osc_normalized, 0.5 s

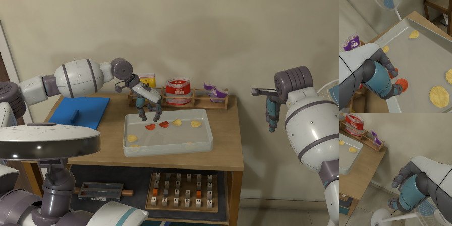R 740 -423 228, 0 0 -100, 98 20 0, 31, tips 22 32 153, 30 84 155, 6 83 154. L 832 88 62, -2 6 -100, -34 94 6, 13, tips 21 -35 153, 23 -82 155, 8 -54 93. Camera -256 -485 947, 75 33 -58, 38 -93 -4

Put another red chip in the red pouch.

[0.000, 0.000, 0.000, 0.000, 0.000, 0.000, 0.48, 0.000, 0.000, 0.000, 0.000, 0.000, 0.000, 0.000, 0.000, 0.000, 0.013, -0.046, -0.193, 0.000, 0.000, 0.000, 0.79, 0.000, 0.000, 0.000, 0.000, 0.000, 0.000, 0.000, 0.000, 0.000]
